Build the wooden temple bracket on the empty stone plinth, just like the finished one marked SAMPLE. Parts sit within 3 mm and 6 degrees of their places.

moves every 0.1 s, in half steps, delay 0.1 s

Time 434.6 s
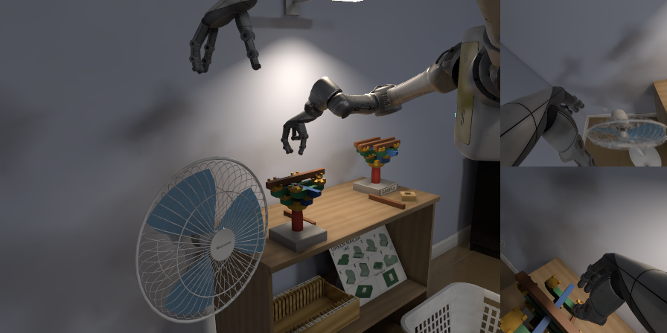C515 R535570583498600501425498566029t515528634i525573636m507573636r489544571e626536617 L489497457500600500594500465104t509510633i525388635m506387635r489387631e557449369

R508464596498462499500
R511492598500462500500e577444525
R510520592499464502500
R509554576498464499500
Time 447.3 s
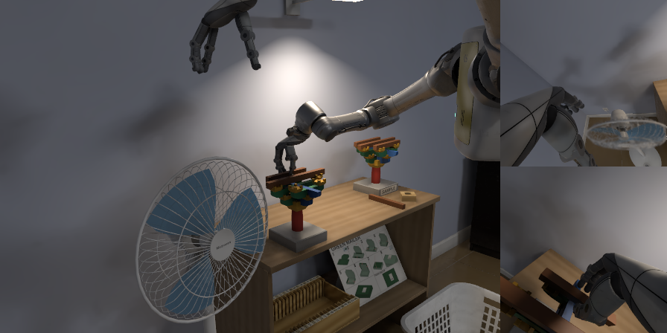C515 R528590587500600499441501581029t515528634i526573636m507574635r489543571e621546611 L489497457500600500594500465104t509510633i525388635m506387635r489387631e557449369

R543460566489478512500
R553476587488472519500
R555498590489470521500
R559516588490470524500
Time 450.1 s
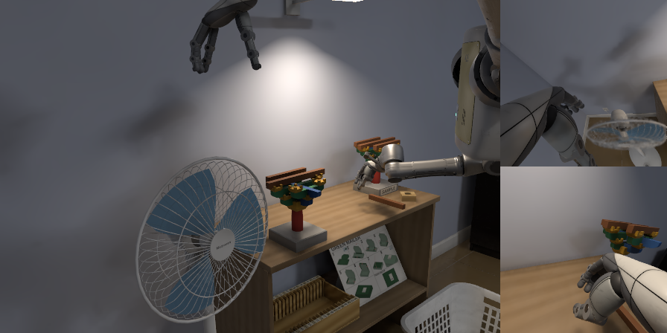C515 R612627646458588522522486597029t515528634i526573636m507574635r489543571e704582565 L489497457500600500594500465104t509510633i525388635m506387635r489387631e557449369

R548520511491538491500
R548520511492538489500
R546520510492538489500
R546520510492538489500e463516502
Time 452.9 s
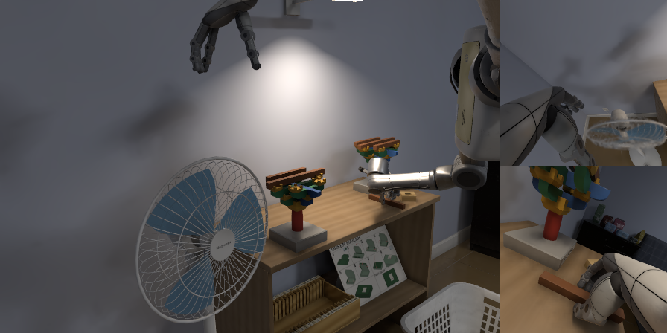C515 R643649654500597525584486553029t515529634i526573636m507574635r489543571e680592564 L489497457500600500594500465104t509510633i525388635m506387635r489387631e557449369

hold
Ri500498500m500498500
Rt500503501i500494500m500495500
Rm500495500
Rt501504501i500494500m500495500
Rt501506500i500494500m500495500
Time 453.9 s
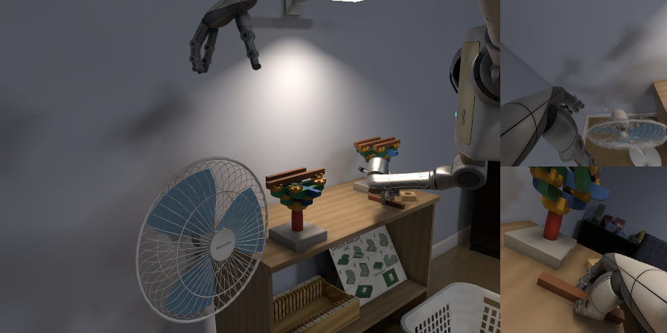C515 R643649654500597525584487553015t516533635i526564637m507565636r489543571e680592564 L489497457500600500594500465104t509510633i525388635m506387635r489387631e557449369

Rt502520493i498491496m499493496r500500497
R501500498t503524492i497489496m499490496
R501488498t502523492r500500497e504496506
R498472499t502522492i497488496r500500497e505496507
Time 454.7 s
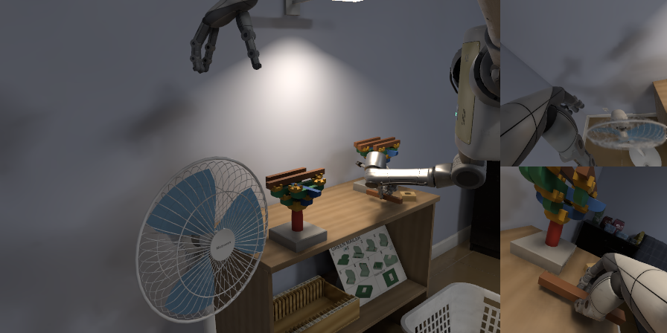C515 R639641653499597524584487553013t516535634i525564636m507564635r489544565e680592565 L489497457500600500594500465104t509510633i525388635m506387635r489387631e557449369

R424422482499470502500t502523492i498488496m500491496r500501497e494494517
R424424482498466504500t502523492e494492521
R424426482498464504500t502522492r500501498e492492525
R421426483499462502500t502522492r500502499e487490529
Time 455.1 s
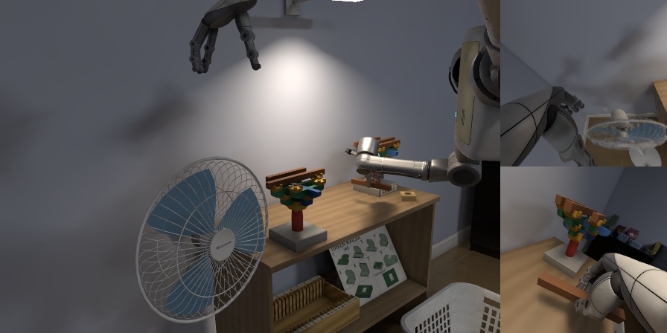C515 R622625649493597523572489569012t516535634i526563636m507564635r489545561e678591568 L489497457500600500594500465104t509510633i525388635m506387635r489387631e557449369

R420428482499462502500t502522492e481488533
R420428482499462502500t502522492e476486535
R417432478499464502500t502522492e469486536
R418434477500464500500t502522492
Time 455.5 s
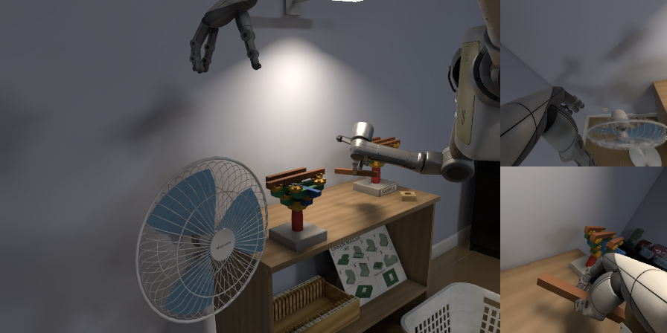C515 R605610646487597520550489586012t516535634i526563636m507564635r489547560e674588575 L489497457500600500594500465104t509510633i525388635m506387635r489387631e557449369

R416436476500462500500t502522492
R413440472500462500500t502522492
R413444463500464500500t502522492e453484532
R416448453500464500500t502522492e454484529
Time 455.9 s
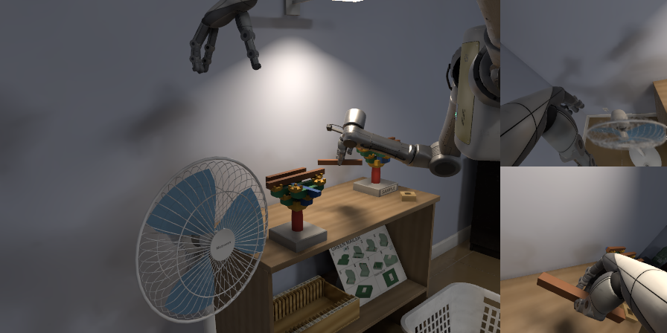C515 R586597640483597516525489596012t516535634i526563636m507564635r489547560e666585582 L489497457500600500594500465104t509510633i525388635m506387635r489387631e557449369

R425450440500464500500t502522492e458488521
R435454429500464500500t502522492
R445458418500464500500t502522492
R452464409500464500500t502522492
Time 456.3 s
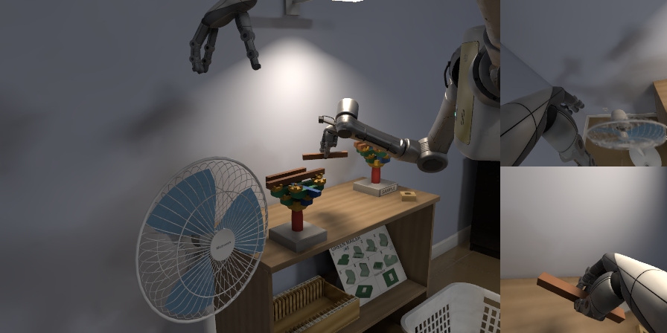C515 R569587628480597511499488599012t516535634i526563636m507564635r489547560e657583587 L489497457500600500594500465104t509510633i525388635m506387635r489387631e557449369

R457472402500464500500t502522492e472502497
R461480400500464500500t502522492e475502496
R464488399500464500500t502522492e476506490
R463494396497464501500t502522492e474508485
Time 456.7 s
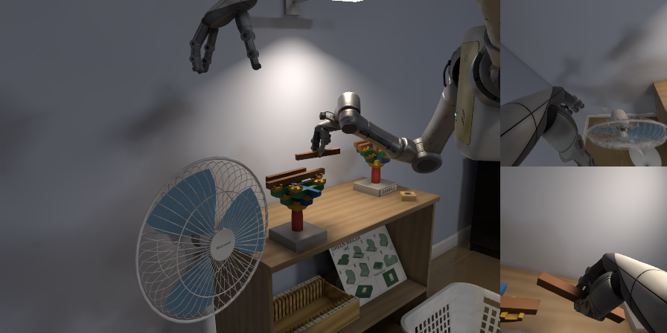C515 R560581608479597507473487595012t516535634i526563636m507564635r489547560e651583586 L489497457500600500594500465104t509510633i525388635m506387635r489387631e557449369

R464500397497464501500t502522492e475510483
R464506397499466502500t502522492e475512478
R464510399498476504500t502522492e468516470
R466516402498488504500t502522492e461518462
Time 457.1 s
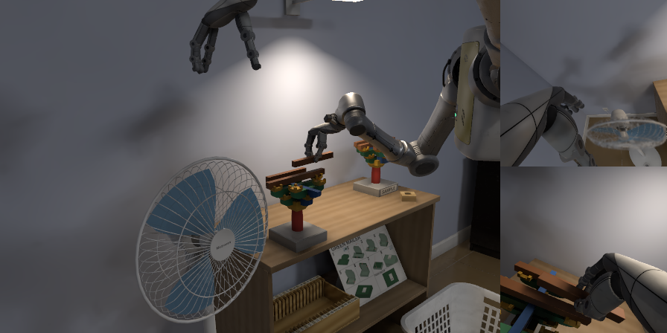C515 R551581586477597502450487585012t516535634i526563636m507564635r489547560e646585582 L489497457500600500594500465104t509510633i525388635m506387635r489387631e557449369

R472520414t502522492
R477524430499498502500t502522492
R485526454t502522492
R493524474t502519494i497489496m499493497
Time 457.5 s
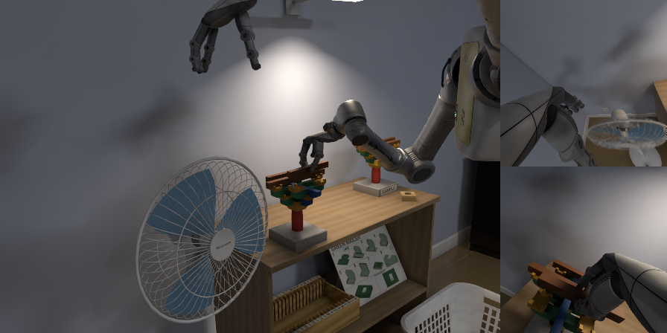C515 R545585568476597500445486582012t516535634i526563636m507564635r489547560e639589574 L488497457500600500594500465104t509510633i525388635m506387635r489387631e557449369

R499516488t501516495i498491497m499494498
Rt502516495
Rt502516495
R504498502499500502500t502516495
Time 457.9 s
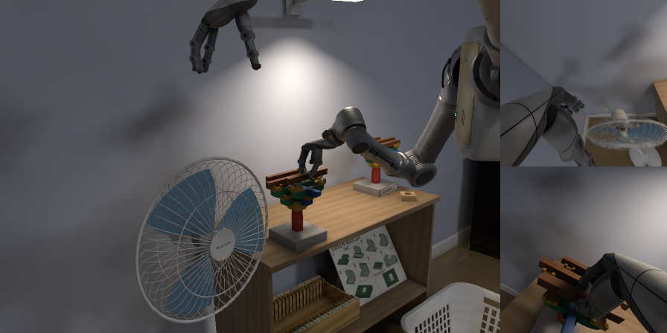C515 R543589564476597500445486582013t516535634i526564636m507564635r489547560e639590571 L489497457500600500594500465104t509510633i525388635m506387635r489387631e557449369

Rt501516495
Rt501516495
Rt501516495
Rt501516495
Rt501516495
R504506502497502496500t501516495
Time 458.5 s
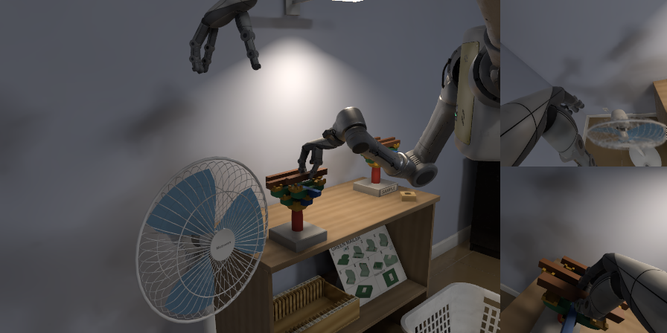C515 R543589564475597500445486582013t516535634i526563636m507564635r489547560e640591571 L489497457500600500594500465104t509510633i525388635m506387635r489387631e557449369

R504512502496504496500t501516495
R504510502t501516495
R504504502498500499500t501516495
R504504502t501516495
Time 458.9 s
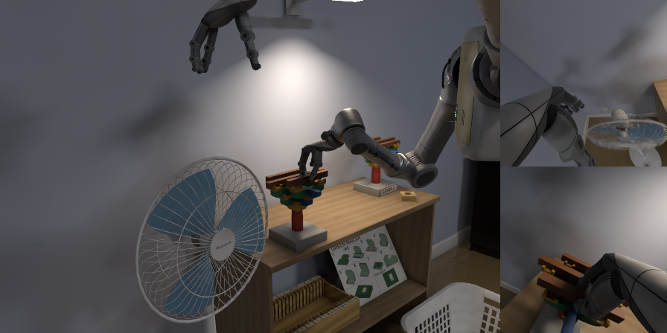C515 R544591564477597498446489583013t516535634i526563636m507564635r489547560e640591570 L489497457500600500594500465104t509510633i525388635m506387635r489387631e557449369

R502508501t501516495
R502508501t501516495
R502506501t501516495
R502506501t501516495
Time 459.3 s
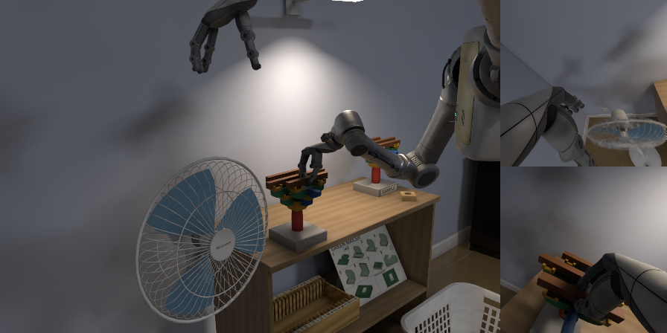C515 R544593564477597497446490583013t516535634i526563636m507564635r489547560e640591570 L489497457500600500594500465104t509510633i525388635m506387635r489387631e557449369

R503506499t501516495
Rt501516495
Rt501516495
Rt501516495
Rt501516495
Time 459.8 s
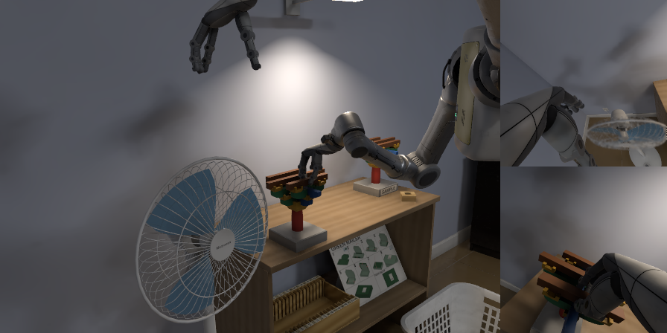C515 R544594564477597498446489583013t516534634i526564636m507564635r489547560e641591570 L489497457500600500594500465104t509510633i525388635m506387635r489387631e557449369

Rt501512497i498493498m500495498
Rt500504499i499498499m500498499
Rt500499500i500501500m500501500
hold
Ri500501500m500501500
Rt500499500i500501500m500501500
Rt500497500i500503500m500503500
Rt499495500i500506500m500505500r500498503
Rt500497500m500504500r500497507
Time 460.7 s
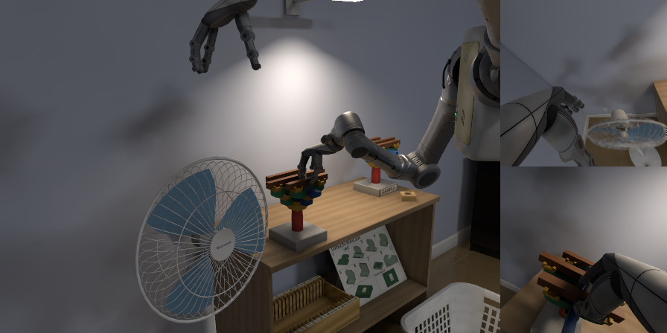C515 R544594564477597497446490583020t515531635i526567636m507568635r489547560e641591570 L489497457500600500594500465104t509510633i525388635m506387635r489387631e557449369

Rt500500499i500503500m500502500r500497507
R502496501t500502500r500499506
R504486500r500500504e490494506
R504474500i499499499r500500503e483492507
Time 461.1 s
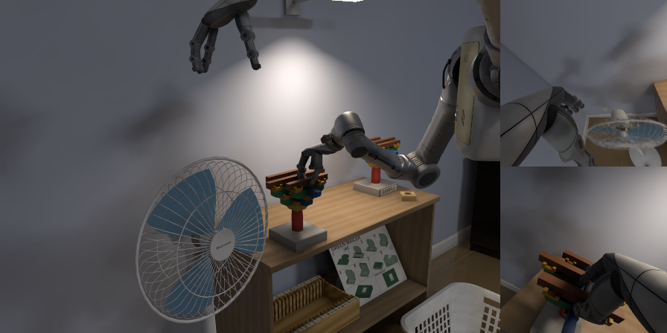C515 R544593564477597497446490583024t515530634i526571636m507571635r489544568e641591570 L489497457500600500594500465104t509510633i525388635m506387635r489387631e557449369

R503458499502502501500e474492507
R503448499
R503452499r500500501
R503466499498498499500
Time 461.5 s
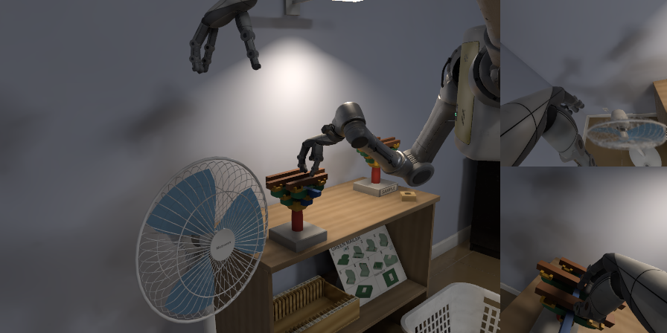C515 R544584564477597498447489584023t515531635i525570635m507571635r489544571e637590571 L489497457500600500594500465104t509510633i525388635m506387635r489387631e557449369

R503482499
R502492501
hold
hold
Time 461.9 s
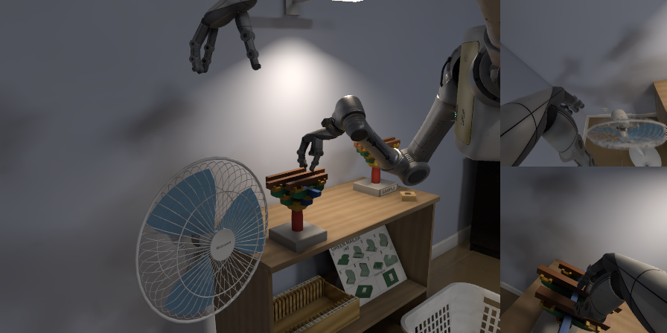C515 R544581564477597497446490583023t515531635i525570635m507571635r489544571e633589571 L489497457500600500594500465104t509510633i525388635m506387635r489387631e557449369

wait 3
R503498504
hold
R502500501
hold
hold
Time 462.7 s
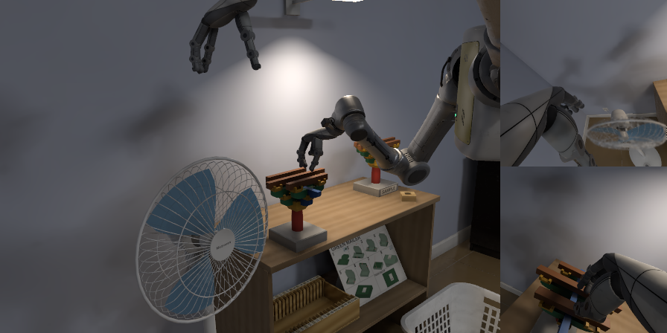C515 R544581564477597497446490583023t515531635i525570635m507571635r489544571e633589572 L489497457500600500594500465104t509510633i525388635m506387635r489387631e557449369

R503486499t500497500i500504501m500503500
R505474503t499493500i500507501m500507500
R512464515503498504500t498490500i500510500m500509500
R520464532507494508500t498489500i500510500m500511500
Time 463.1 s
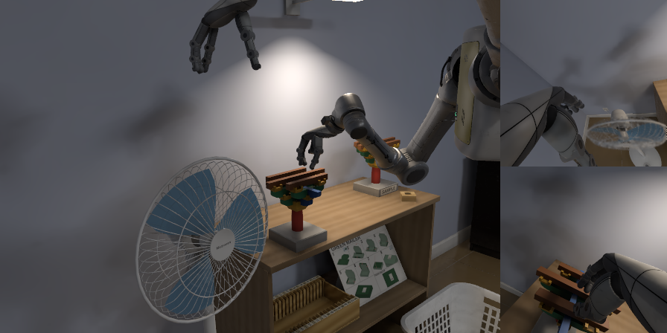C515 R544579564477597497446489583030t515528635i525574636m507574635r489544571e632588572 L489497457500600500594500465104t509510633i525388635m506387635r489387631e557449369

R533478555512488515500t498489500i500511500m500511500e570486553
R544496573518482518500t498489499i500511500m500511500
R550506588521478517500t498489499i500511500m500511500
R551510595520478514500t498489500i500511500m500511500
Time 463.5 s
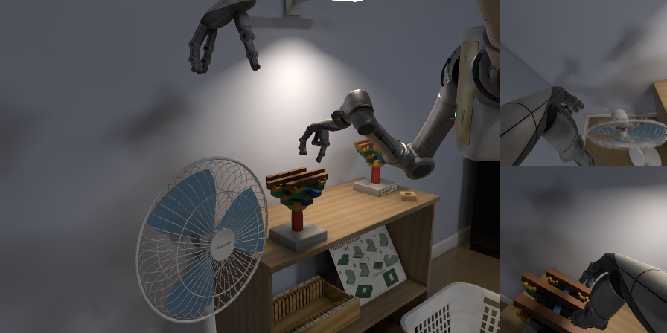C515 R549574575469595503441478577057t513514634i525588636m507588636r489544571e645586581 L488497456500600500594500465104t509510633i525388635m506387635r489387631e557449369

R550514597513480506500t499492500e634450554
R553516591508484497500e618440550
R568518570500488491500e608438539
R586514548494492486500
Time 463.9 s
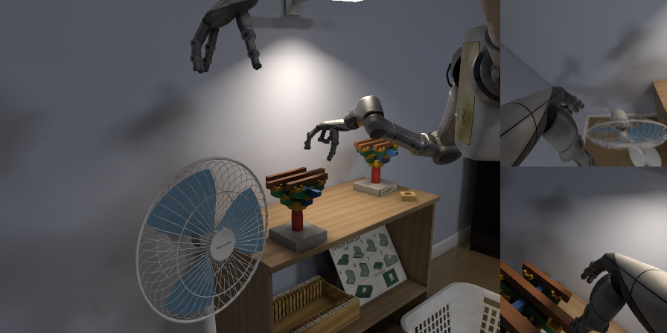C515 R559577595464593508431468565078t511503634i525598636m507598636r489544571e673576593 L489497457500600500594500465104t509510633i525388635m506387635r489387631e557449369

R597504533488494485500
R596492528485496486500
R578482532485502486500
R557474538486506488500
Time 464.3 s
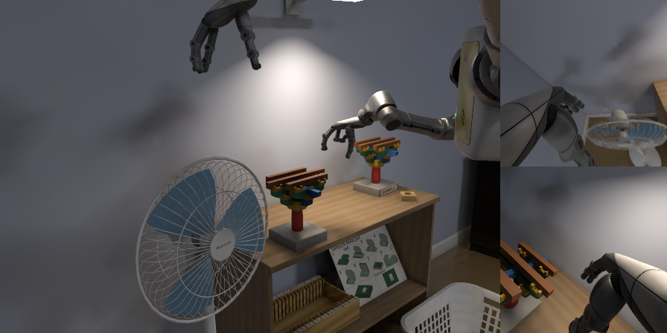C515 R578579603473596498425480563079t511503634i525598636m507599636r489544571e696562597 L489497457500600500594500465104t509510633i525388635m506387635r489387631e557449369

R535476533490506493500
R521480524
R512488513498502499500
hold
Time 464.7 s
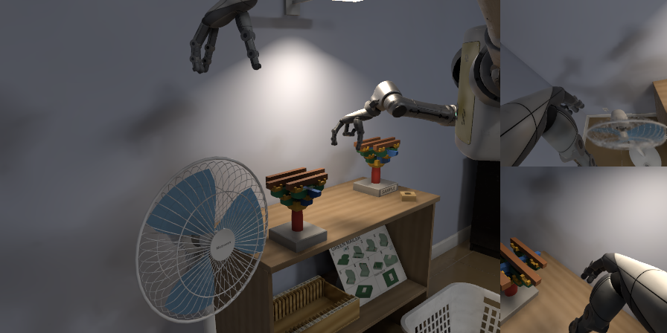C515 R587574610478597492426489567079t511503634i525598636m507599636r489544571e703552600 L489497457500600500594500465104t509510633i525388635m506387635r489387631e557449369

hold
hold
R501498498
hold
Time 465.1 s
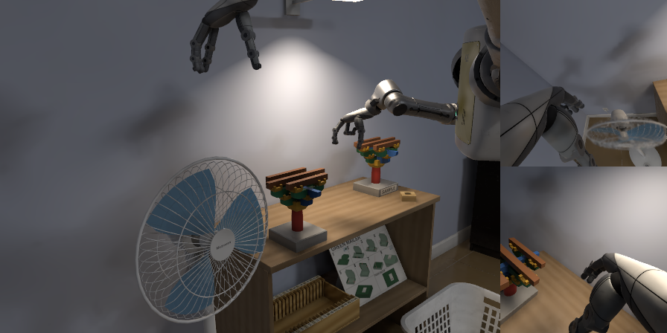C515 R588574611478597491427490567079t511503634i525598636m507599636r489544571e704552600 L489497457500600500594500465104t509510633i525388635m506387635r489387631e557449369

hold
R502498496
hold
hold
hold
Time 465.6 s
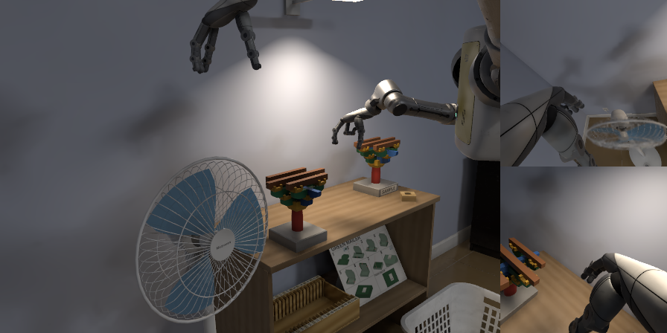C515 R588574611478597491427490567079t511503634i525598636m507599636r489544571e704552600 L489497457500600500594500465104t509510633i525388635m506387635r489387631e557449369

hold
hold
hold
hold
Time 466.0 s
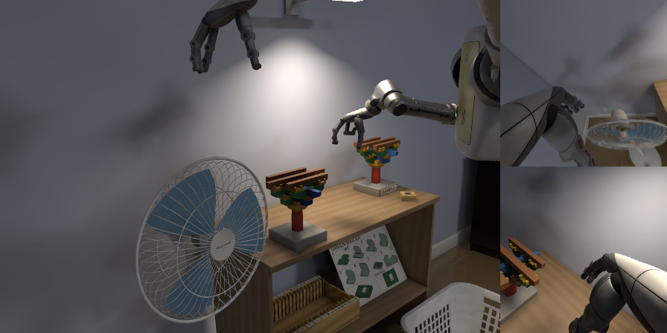C515 R588574611478597491427490567079t511503634i525598636m507599636r489544571e704552600 L489497457500600500594500465104t509510633i525388635m506387635r489387631e557449369

hold
hold
hold
hold
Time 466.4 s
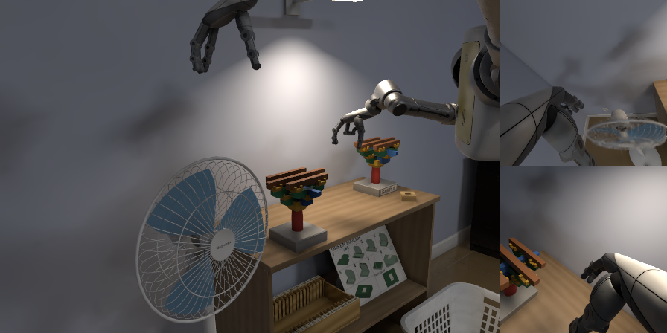C515 R588574611478597491427490567079t511503634i525598636m507599636r489544571e704552600 L489497457500600500594500465104t509510633i525388635m506387635r489387631e557449369

done
